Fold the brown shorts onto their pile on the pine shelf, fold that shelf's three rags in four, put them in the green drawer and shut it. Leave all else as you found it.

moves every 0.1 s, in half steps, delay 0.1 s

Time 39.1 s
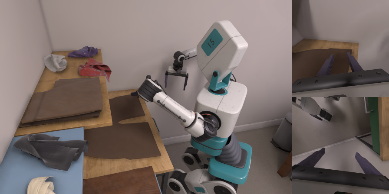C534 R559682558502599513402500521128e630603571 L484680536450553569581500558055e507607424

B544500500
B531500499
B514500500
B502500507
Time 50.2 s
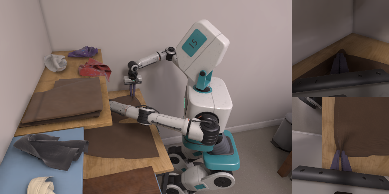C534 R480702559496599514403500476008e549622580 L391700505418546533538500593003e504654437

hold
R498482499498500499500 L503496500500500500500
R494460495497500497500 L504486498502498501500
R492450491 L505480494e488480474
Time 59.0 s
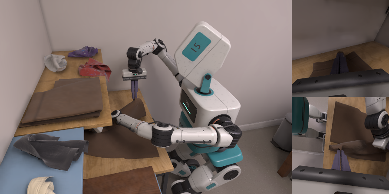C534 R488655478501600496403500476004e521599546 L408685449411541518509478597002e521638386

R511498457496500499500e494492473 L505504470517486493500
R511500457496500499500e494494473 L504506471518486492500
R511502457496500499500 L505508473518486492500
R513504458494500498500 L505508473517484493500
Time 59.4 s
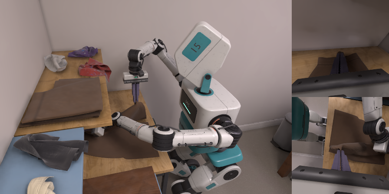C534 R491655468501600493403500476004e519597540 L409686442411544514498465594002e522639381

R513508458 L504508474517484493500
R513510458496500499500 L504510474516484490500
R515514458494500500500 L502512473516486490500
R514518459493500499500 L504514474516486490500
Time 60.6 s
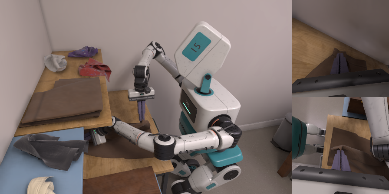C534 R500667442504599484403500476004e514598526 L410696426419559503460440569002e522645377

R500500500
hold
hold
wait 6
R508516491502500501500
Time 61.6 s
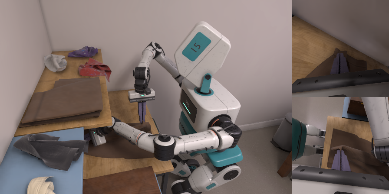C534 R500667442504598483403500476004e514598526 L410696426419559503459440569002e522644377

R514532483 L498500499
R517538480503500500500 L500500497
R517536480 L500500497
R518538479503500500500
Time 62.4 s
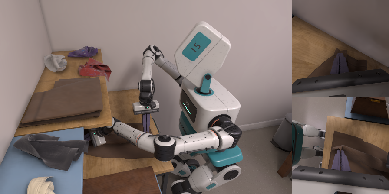C534 R506681434503599486403500476004e512600517 L410696425419559503459440569002e522645376

R516538482503500500500e502502467
R519536482503500500500 L498500496
R519538482
R517538483503500500500 L500498497
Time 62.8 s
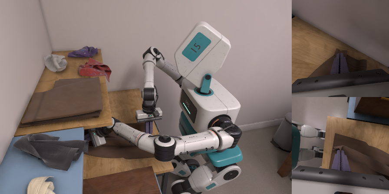C534 R511691430503599488403500476004e512602508 L410696425419559503459440569002e523645376

R514534483
R510522488 L500500497
R505508497500500500500
R503500500
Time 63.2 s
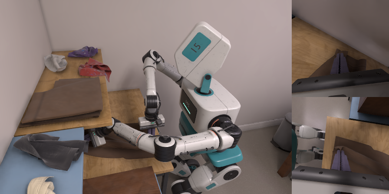C534 R513697427502599490403500476004e511603504 L410696424419559503459440569002e523645376

hold
R500498500500498500536 L499500502502500501528
L499498502
R503496500 L498496499
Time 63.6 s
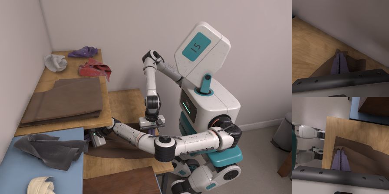C534 R513697427502599490403499476006e512603504 L410696425419559504460440569006e523645375

R503494500 L498496499
R500494500 L500496500
R497494500 L500496500
R499494502500502500505 L500496500500500500503
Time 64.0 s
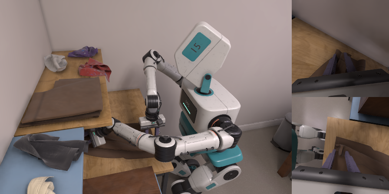C534 R513696427502599490403500476040e512603504 L410695424419558504460439569030e523644375

R500478500 L504490495496502502500
R500450503500500500505 L510482488492506503503e509480481
R499436504 L516478482488510505500
R498440506 L516476479486510507504
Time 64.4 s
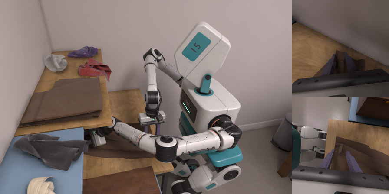C534 R513688427502599490403499476050e513601506 L412692423418557504463442572036e524642373

R496450510 L516480479488510508500
R497458513 L517480480489510506500
R494464519 L518482479488510505500
R492466525 L517482478486508504503
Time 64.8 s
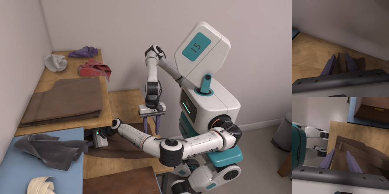C534 R512677430502599490403499476050e515597511 L416687417415553505473448581040e528638364

R491468535e507488535 L518484479485508502500
R489470540500500500503e507488541 L520484477485508502500
R485472548e506492548 L520484477486508504500
R482474554e506498551 L520488477486508504503
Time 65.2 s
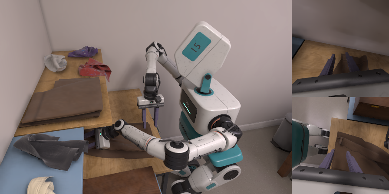C534 R510670439502599489403499476050e517595521 L420684412414551504479457588043e532635359

R482478561501500498500e507502556 L520488477485508502500
R482480566501500498504e506504561 L521486476485508502500
R480482572e507506565 L524486476486508504500
R476486577e510510567 L524488476486506504504
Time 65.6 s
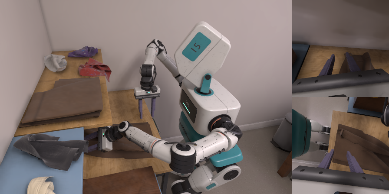C534 R506666451502599489403500476054e518595531 L424681408413549504485466593046e535632355

R473490583e512516571 L523492477485506502500
R474494588e515522574 L521490476485508502500
R480498565e512518553 L517494480490506502500
R492498527 L508498491496502502500
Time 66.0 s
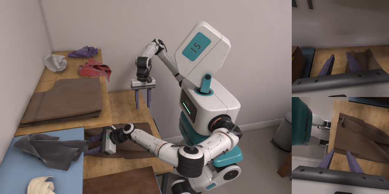C534 R500664471502599489403500476054e521600550 L430679402412547504492477597050e541630348

L501500498
hold
R500500500500500500496
R498510496494504500500 L521496500496502499500
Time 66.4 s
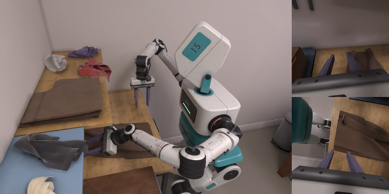C534 R500663471502599490403500476054e521600550 L430679402412547503492477597050e541630348

R497526492484510500491 L554488502490506496500e530472481
R494534492480514499500 L575480502487508497500e541466474
R489534491477514499495 L581478499484508497500e545470473
R486532488477514499500 L581482496484508494500e546472474
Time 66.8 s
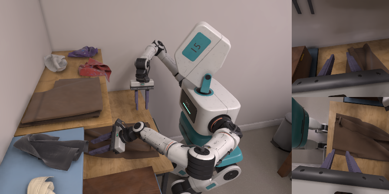C534 R498670469501597476401498485040e521606557 L444675402413549504497486599050e549624343

R483530486477514499495 L578480496484510494500e548474475
R479528484477514499500 L575476493485510495500e551472478
R478526483477514499495 L574476491485508495500e552476477
R473524482477514499500 L576478489488512490500e562482474
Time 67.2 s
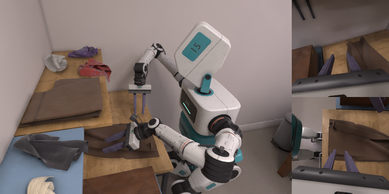C534 R494676466499591459400497496030e521613564 L461670401415552504503498600050e560619338

R470522482477514499495 L579476489493518483503
R469522481477514499500 L580474487496520480500
R467520480476516500494 L581470486496520480500
R465516480479516500500 L580470485496522480500
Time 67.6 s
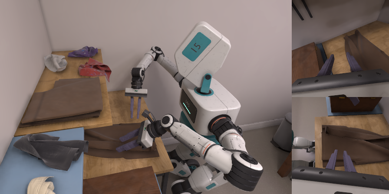C534 R487681462494583444400499508019e521620568 L479664398423562512517501599053e578618331

R463514481479514500494 L575470481496522480500
R456514478480514501500 L564472479496522480500
R446514474483516504495 L551472478496522480500
R435510468486518504500e479502479 L539472473496524483500
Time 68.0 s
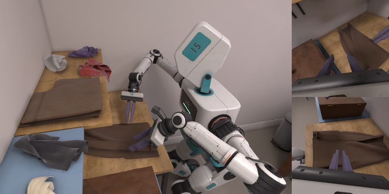C534 R479684458488575435402500518006e520624569 L492659394433572521531501595053e588623327

R427510465486518504494e474500469 L532472472495526488500
R422510464486518504500e472504468 L528472471495526490500
R420508465486518504500e472508468 L525472471494526489500
R418504469489514504500e469512462 L522472472494526489500
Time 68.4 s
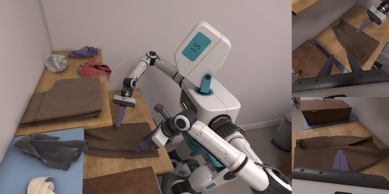C534 R463686450477567430405500531000e514625563 L499652387445578530549501587053e592626325

R417504473495508503500e467518458 L522476472494526492500
R416504475499506502500e466524454 L521476470494526492500
R418506476e467526450 L518476468492526491500
R428506480499504502500 L515476468492526491500
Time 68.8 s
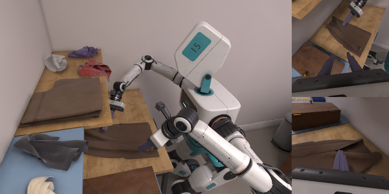C534 R442688443472565429407500536000e505631551 L504646380459584536568501574053e591624326

R442510481 L515478468494526492500e488480508
R459528483 L513482476495520493500
R475556483500502500500
R490554475 L500500497
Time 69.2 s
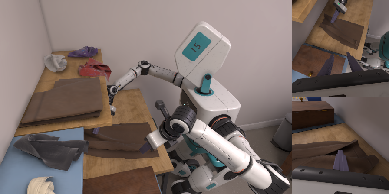C534 R433695439472564429407501538000e500638543 L506642375468587539577500563053e589621327

R503526460
R509504450 L500500500
R512500450
R512500452
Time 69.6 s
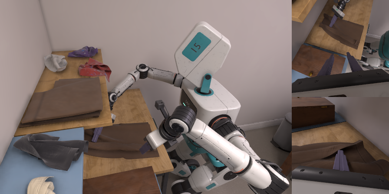C534 R434698429471564429407500538000e498638535 L506642375468587539577500564053e589621327

R512500455
R518500458
R527500460
R534500464
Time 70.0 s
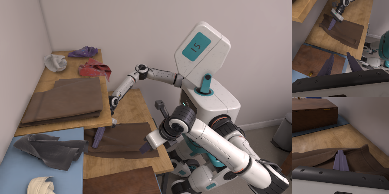C534 R438698420471564429408500538000e497635528 L506642375468587538577500564053e589621327

R541502472
R544502480503494500500
R543502487506488500500
R540502490507484498500
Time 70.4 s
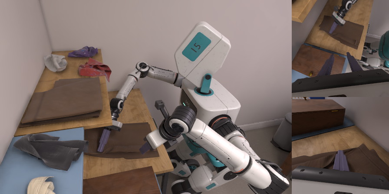C534 R447698415474566429406499534000e498630526 L506642375468587539577500564053e589621327

R539502492507484498500
R539502494507484498500
R541500496507484498500
R540502497507484498500
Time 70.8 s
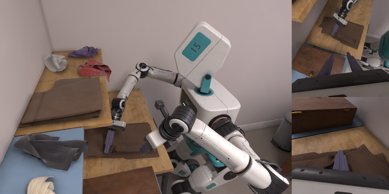C534 R456699413483570430403499523000e498631526 L506642375468587539577500564053e589621327

R537502497507482498500e500502500
R536502502508482497500
R536500505507484498500
R527500502504488498500
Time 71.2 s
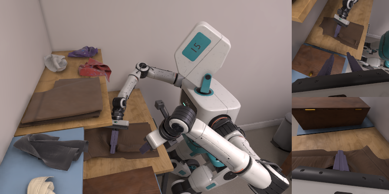C534 R463699413492573432401499511000e498631526 L506642375468587539577500564053e589621327

R511500502
hold
hold
R493470502492506501500 L507510519493508496500
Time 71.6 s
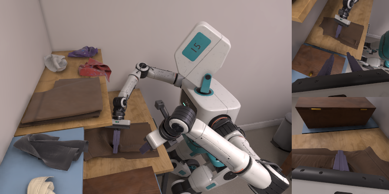C534 R465699414495574433400500508000e498632526 L506642375468587539577500564053e589621327

R483444504483512501514 L514520539485516493500
R469454502483512501500 L519522548484520491500
R456482499486512501532 L517524547484520491500
R436496495489510501500 L514528544482518490500
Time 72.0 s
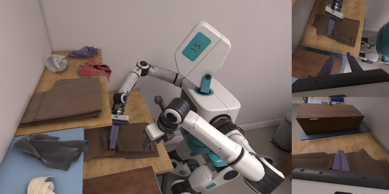C534 R461691414489567427401500515012e498630531 L509646383477592533584502554053e586618329

R420498491490508502518 L513528546482518490500
R419502490493506502500 L513528546484520491500
R423504488496504502500 L512530545484520491497e466468526
R425504488 L509530545484520491500
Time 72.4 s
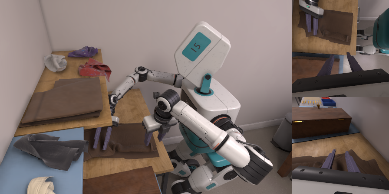C534 R442691412484562423402501521041e496641525 L513654394489597521592502539053e576610335

R433506489 L507530546484518491500
R458506493 L506532545484518491500
R486502498 L504532544482518493500
L502532544480512493500
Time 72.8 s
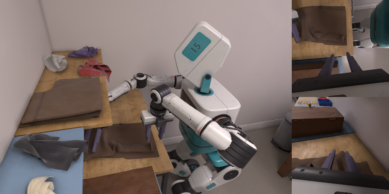C534 R433692410484562423402501520041e495645516 L514661404498600508597500526050e566604344

R499500502 L502534544477504493496
R499500502500502500500 L500536543476500495500e452466570
L500538543476498495500e453470578
L499540544476498495500e449478583
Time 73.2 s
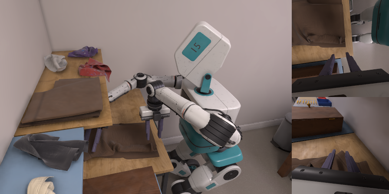C534 R433691410483562423402500521041e495645517 L514669414503599489597500524046e555597359

L499542544474500493496
L499542544474502493500
L497542543476500495500
L494544543476500495500
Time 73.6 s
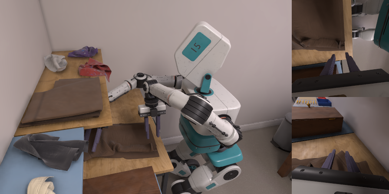C534 R432691411483562423402500522041e495645517 L514678424508595470597500524042e543596380

L493542542477500493500
L498526527487500497500
L501510508497500500497
hold
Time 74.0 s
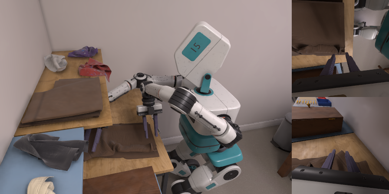C534 R432691411483562423402500521041e495645517 L513684430511591459597500524042e537599393

L498498499500500500500
hold
L500500500
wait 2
R500506500 L500510497496500499500
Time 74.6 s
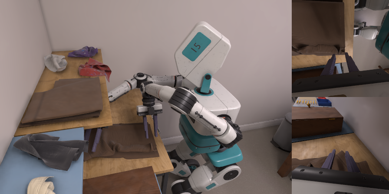C534 R432691410483562423402500521041e495645517 L513684429511591459597500524039e537599393

R500512500 L500520497491500498497
R499518502 L500526497489500498500
R499518502 L500526497489500498500
R500520500 L501526496491500498500
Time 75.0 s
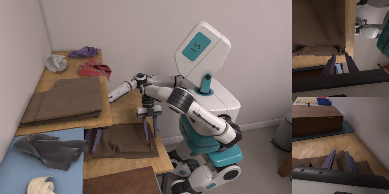C534 R432694411483562423402500521041e495647517 L513688429512587453597500524036e534602398

R500522500 L501526496491500498500
R500522500 L500528497e493510518
R500520500 L500530497
R500516500 L501530496
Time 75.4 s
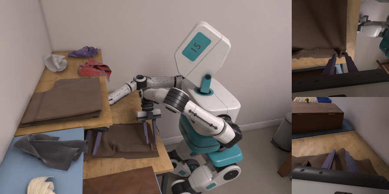C534 R432699411483562423402500521041e495650517 L513694428513585449597500525036e532604401

R500512500 L500528497
R500508500 L501518498
hold
hold
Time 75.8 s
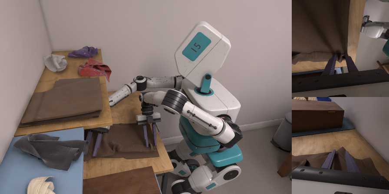C534 R432700411483561423402500522040e495651517 L513699427513585449597500524036e531606402

hold
R500506500500500500490 L499500502500500500490
hold
R502506501501500498500 L500500500
hold
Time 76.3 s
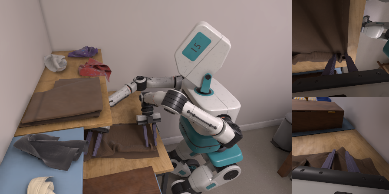C534 R432700411483561423402500522040e495651517 L513699428513585449597500524026e531606402

hold
hold
R500506500501500498490 L500500500500500500492
hold
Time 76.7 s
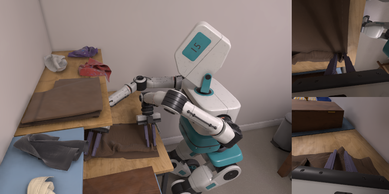C534 R432700411483561423402500522022e495651517 L513699427513585449597500524019e531606402

R503506500 L500500500500500500497
hold
R503506500501500498490 L498500499500500500494
hold
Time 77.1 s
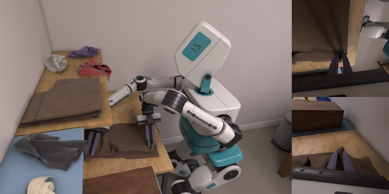C534 R432700411483561423402500522021e495651517 L513699427513585449597500525016e531606402

R503506500501498498497 L500500500500500500497
hold
R503506500501500498495
hold
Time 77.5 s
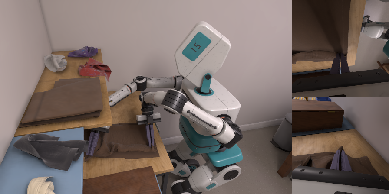C534 R432700411483561423402500522004e495651517 L513699427513585449597500524006e531606402

hold
hold
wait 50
R500496500500502500500 L499488502511500502500
R496484502500504500500 L497474503524500505500
